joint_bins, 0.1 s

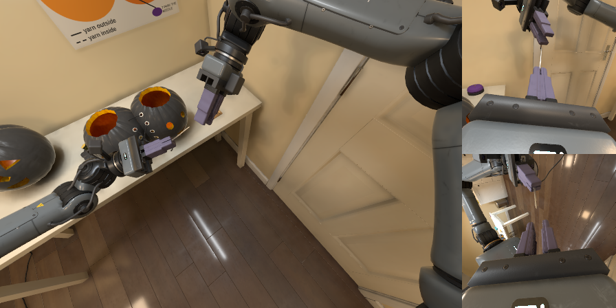R joints 117 20 -108 73 -66 71 -61, 492 -18 303, -46 56 -69, 44 -53 -72, 16. L joints 85 56 -119 105 38 39 -102, 495 86 228, 10 -97 20, -98 -13 -13, 1. Torso joints 438. Base. Camera 222 -15 632, 45 -11 -89, -24 -97 0

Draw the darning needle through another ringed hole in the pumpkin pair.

128 128 128 128 128 128 128 43 128 128 128 128 128 128 128 0 128 128 127 130
